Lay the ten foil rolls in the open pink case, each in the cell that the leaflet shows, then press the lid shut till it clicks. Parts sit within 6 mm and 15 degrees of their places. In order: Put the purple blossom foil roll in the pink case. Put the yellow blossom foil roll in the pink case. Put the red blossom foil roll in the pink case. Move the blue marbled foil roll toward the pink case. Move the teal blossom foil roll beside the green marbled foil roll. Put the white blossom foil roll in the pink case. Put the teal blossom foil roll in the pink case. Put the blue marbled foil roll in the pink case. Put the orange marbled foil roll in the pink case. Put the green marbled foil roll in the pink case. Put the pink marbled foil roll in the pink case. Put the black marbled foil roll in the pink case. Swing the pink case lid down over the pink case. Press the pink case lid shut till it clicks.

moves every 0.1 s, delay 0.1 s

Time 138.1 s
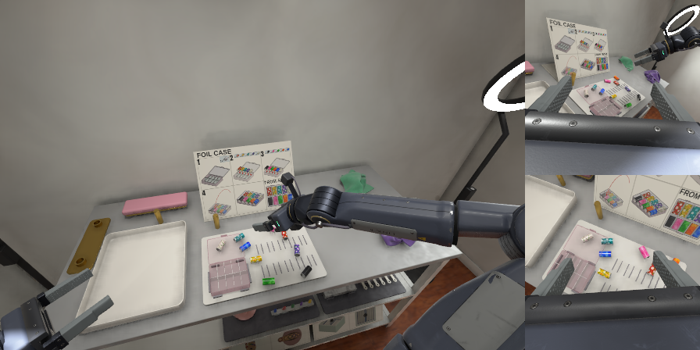C537 R503629363452571552573500568110e593561291 L416612304562507578577476441110e410541231

hold
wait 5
L500500499
R500504498e500505499 L500504499e500505500
R500511498e500513499 L500512499e501513500
R501519499e500520500 L501519499e500520500
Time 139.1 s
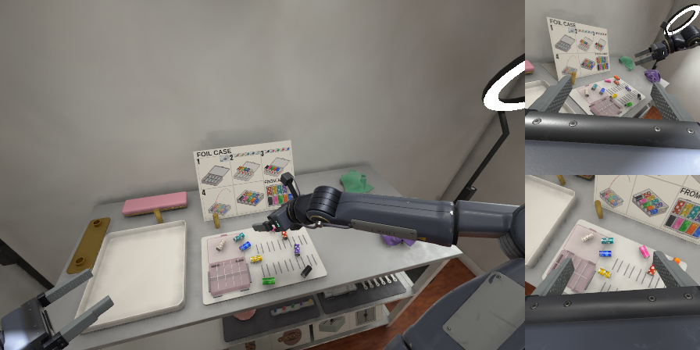C537 R503629363452571552573500568110e593561291 L416612304562507578577476441110e409540231

R501524500e499521501 L501523499e497522501
R500525499e499520502 L500524499e495522502
R499521499e499520501 L500522499e498521501
R500519499e500521500 L500520499e500521500
R501519499e500521499 L501519499e501521499
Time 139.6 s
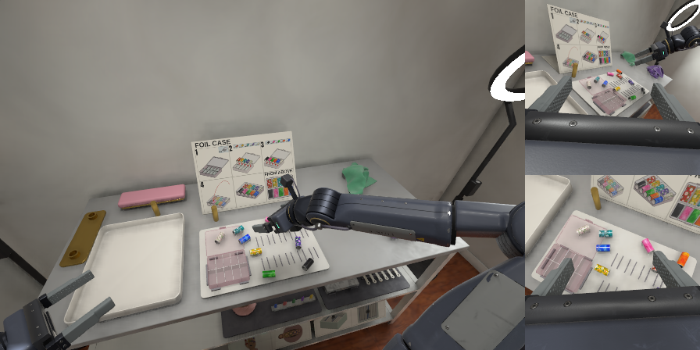C537 R503630363452571552573500568110e592560291 L416613304562507578577476441110e408540232

R500519499e500520500 L501519499e501520500
R500520499e500520500 L500520498e500520500
R500517499e501520499 L500517499e503519499
R500509499e502517498 L500509499e507514497
Re501508498
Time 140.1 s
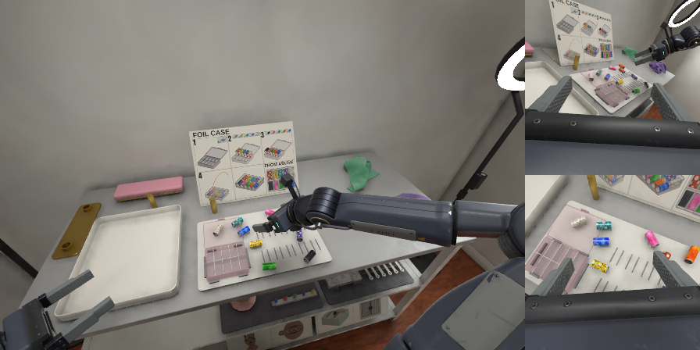C537 R503629363452571552573500568110e593560291 L416613304562507578577475441110e409540232

R501499499
hold
L500501499
hold
R505503500499497500460
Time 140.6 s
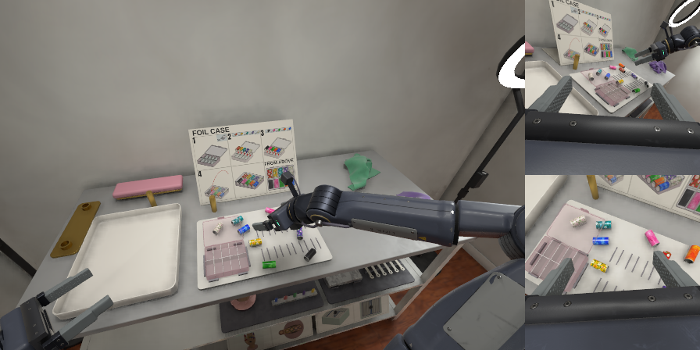C537 R503628363452571552573500568110e593561291 L416612304562507578577476441110e410541231

R514510504498489498460
R523517507497481496460
R531523509496476495500
R534527509496473494460
R533529508497472493461
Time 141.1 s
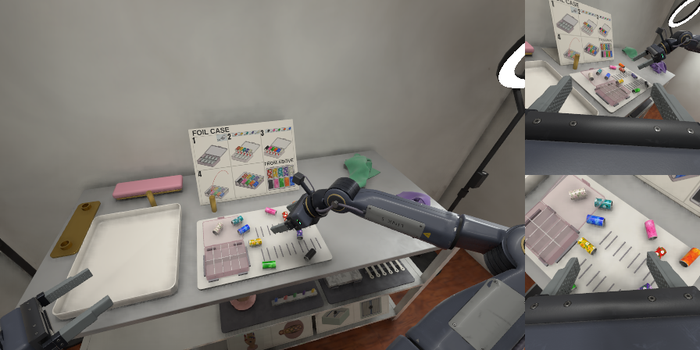C537 R514637366444576532550500587086e606583296 L416612304562507578577476441110e410541231

R531530508498473493500
R525526506499478494500
R517518504499485496500
R508508501
hold
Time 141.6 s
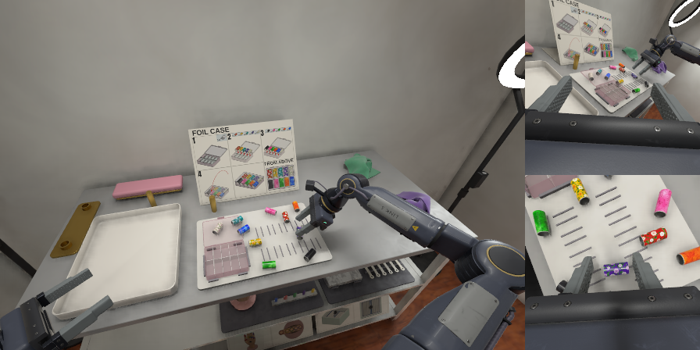C538 R528650369443582506513501599054e609604304 L416612304562507578577476441110e410541231

R500499499
hold
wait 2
R499499500
hold
hold
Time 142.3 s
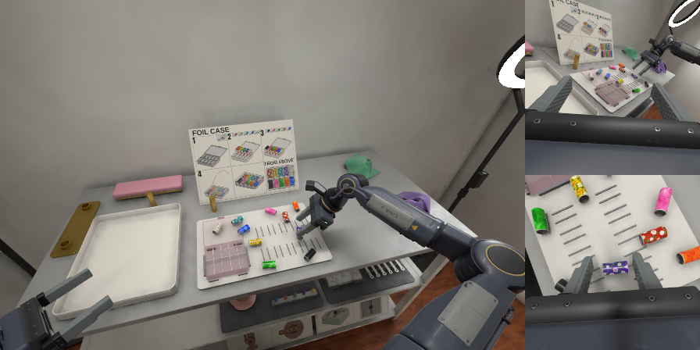C537 R528650370444582507513501599054e609604304 L416612304562507578577476441110e410541231

hold
R500507500501498500500
R500515501501497500500
R500514500
R500508499500500500482
R501503499
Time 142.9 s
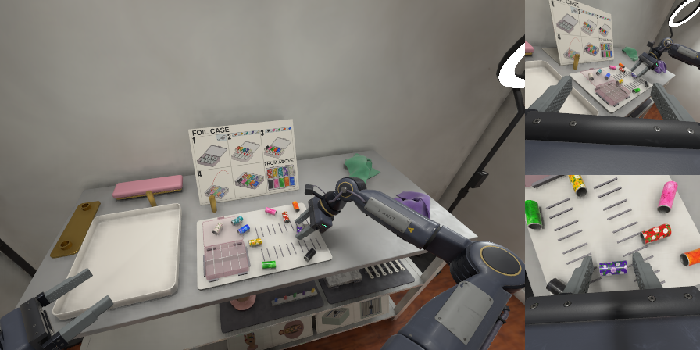C538 R528654370444582506510500599054e609607305 L416612304562507578577476441110e410541231

R500501499
hold
hold
hold
hold
R500490500
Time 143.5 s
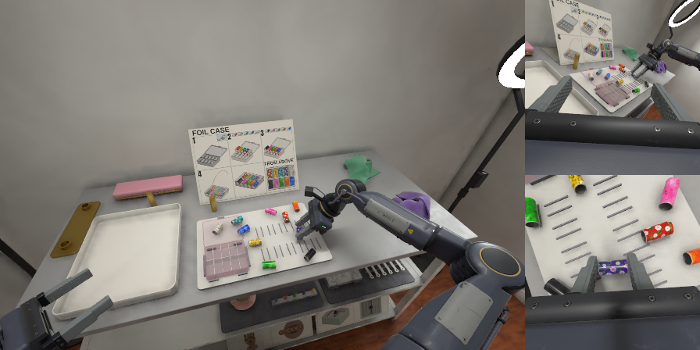C537 R528656370444582506510500599040e609607305 L416612304562507578577476441110e410541231

R497481499500499500500
R483478493500497500500
R466479488500494500500
R451482483500492500500
R444486481500491500500
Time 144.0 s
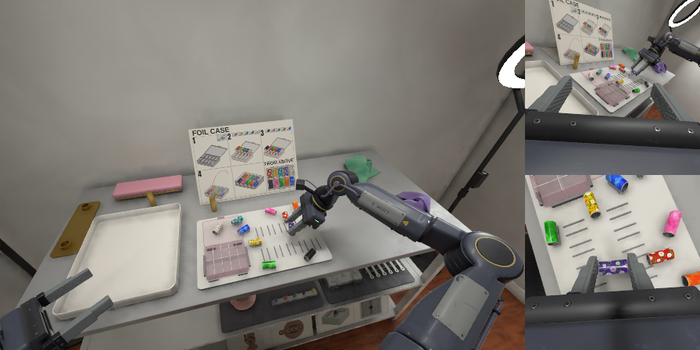C537 R518646367443582502504500600040e606603308 L416612304562507578577476441110e410541231

R441492480500491500500
R441497479500490501500
R443503479500490501500
R443507480500491501500e462507529
R452509484500493500500e465508524
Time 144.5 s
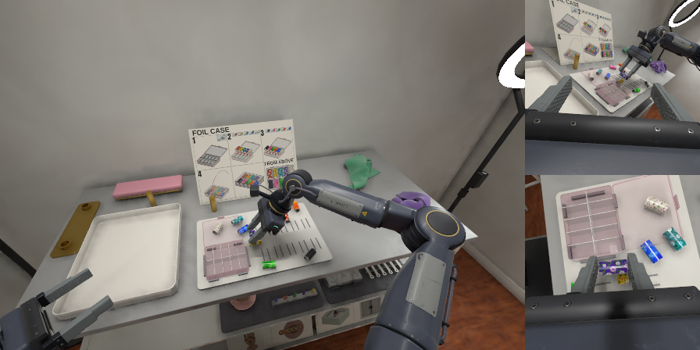C538 R485645356444582491486501599040e589600324 L416612304562507578577476441110e410541231

R464508487500494500500
R480504492
R494501497501499501500
hold
hold
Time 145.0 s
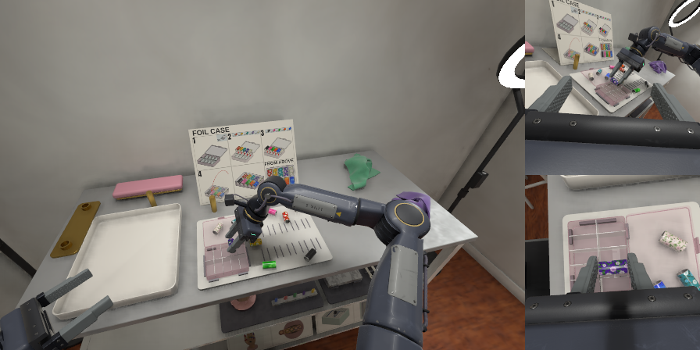C538 R472648352444582488479500598040e578602331 L416612304562507578577476441110e410541231

hold
hold
R501505499
R501510499
R501510499
R501508499500500500510
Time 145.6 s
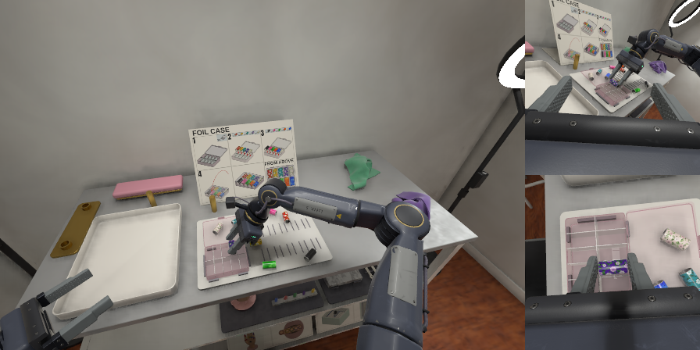C538 R472651352444582488479500598040e578604331 L416612304562507578577476441110e410541231

R501505499500500500509
hold
R500500499
hold
hold
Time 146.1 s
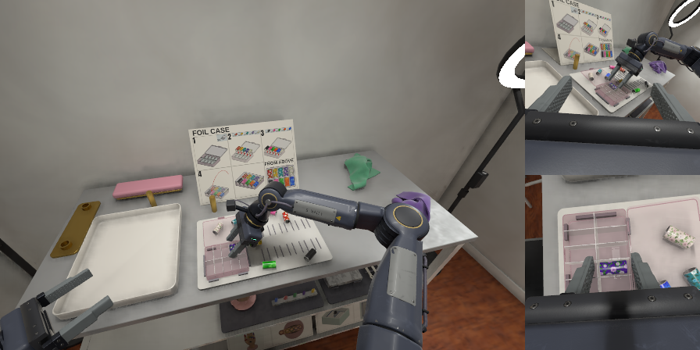C538 R472653352444582488479500598049e578605332 L416612304562507578577476441110e410541231

hold
hold
hold
R504494502500510500500
R508489505500520500500
R511489506500527500500
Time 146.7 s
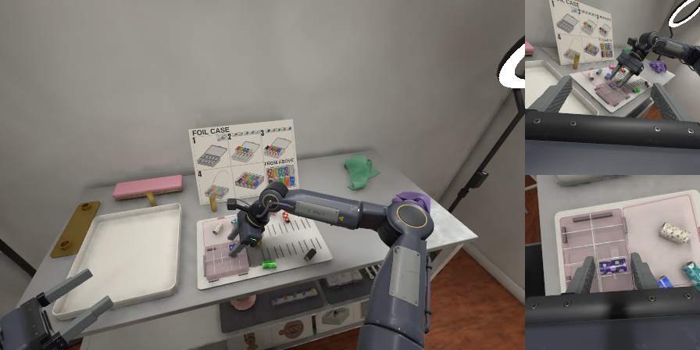C538 R473651353443582494489500599049e580603331 L416612304562507578577476441110e410541231

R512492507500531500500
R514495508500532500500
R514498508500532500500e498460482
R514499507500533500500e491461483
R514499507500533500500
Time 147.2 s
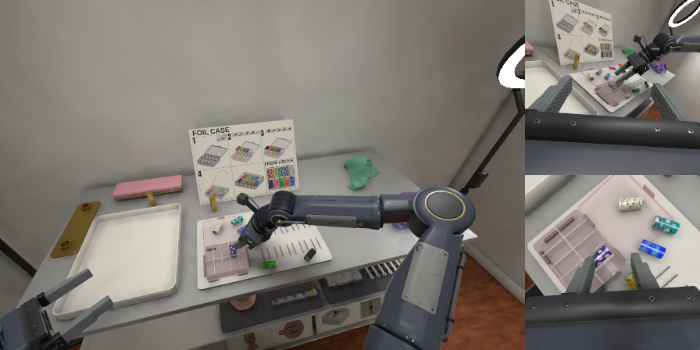C537 R480649357449582526546500589049e583583321 L416612304562507578577476441110e410541231

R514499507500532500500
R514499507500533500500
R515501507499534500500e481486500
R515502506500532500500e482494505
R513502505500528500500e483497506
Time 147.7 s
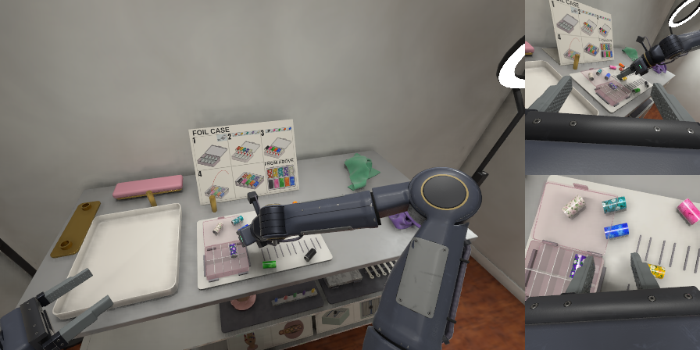C537 R488649362474582550589500546049e574567316 L416612304562507578577476441110e410541231

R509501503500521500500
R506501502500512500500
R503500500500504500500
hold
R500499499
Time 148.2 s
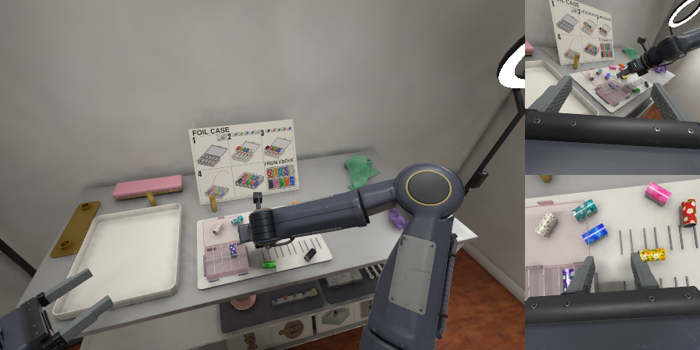C537 R492650363488582555598500521049e568566318 L416612304562507578577476441110e410541231

R503499501500500500505
R518499509
R533498517
R535499518
R527500513501501500500
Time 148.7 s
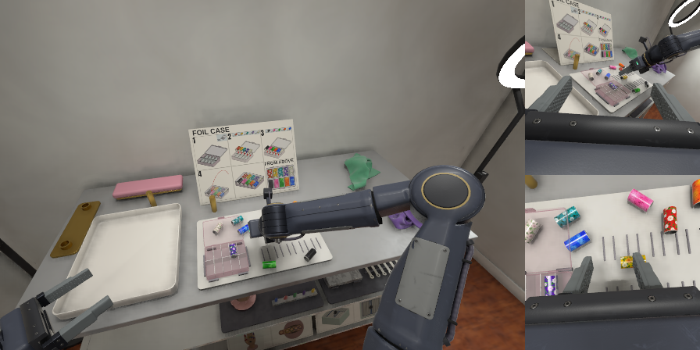C537 R501649368488582555598500521054e573565314 L416612304563507578577476441110e410541231

R515500507
R505499502500500500500
hold
R500499499
R500501499
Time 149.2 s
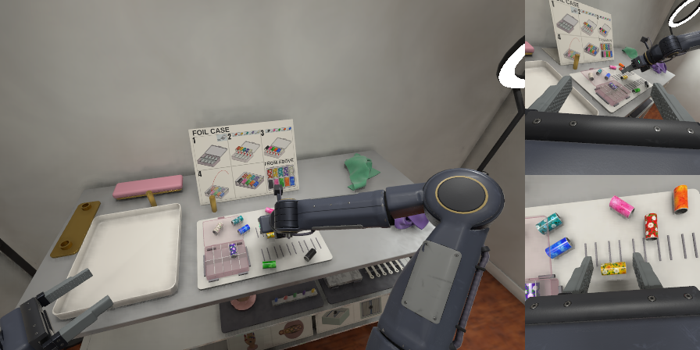C537 R506650371488582556598500521054e577565311 L416612304562507578577476441110e410541231

R500508499e501508507
R499514499
R500513499
R500508499500500500482
R500504498
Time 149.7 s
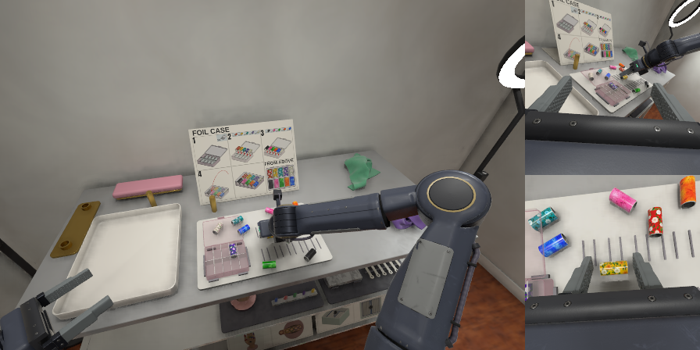C537 R506655371488582556598500521054e577568314 L416612304562507578577476441110e410541231

R500502499
hold
hold
hold
R501499499
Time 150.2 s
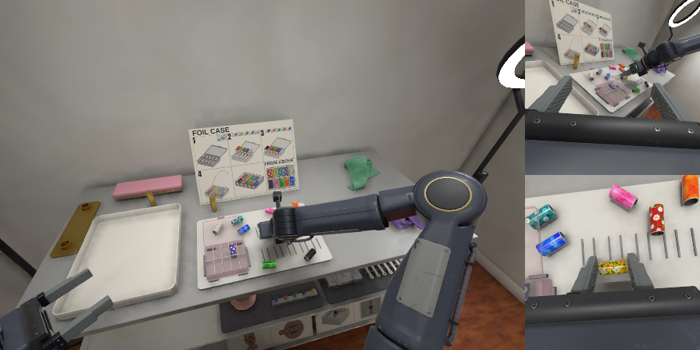C537 R506656370488582556598500521040e577569315 L416612304562507578577476441110e410541231

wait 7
R501490499
R499481499500498500500
R490478495500490500500
R480481491500481500500
R473483488501474501500
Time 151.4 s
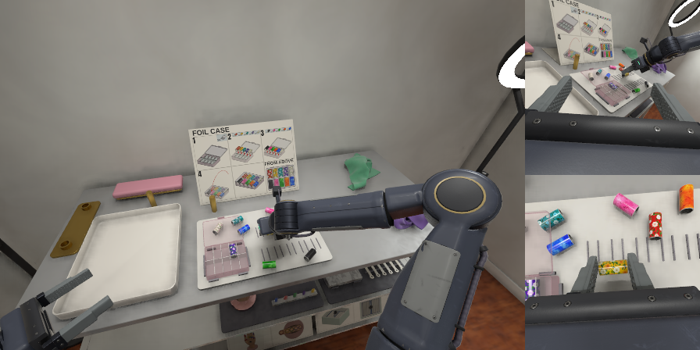C537 R504649370485582555596500527040e577565311 L416612304562507578577476441110e410541231

R469487485500469501500e510509502
R467493484500467500500e510519511
R466497484500467500500e508526517
R466499484500467501500
R468499484500467501500
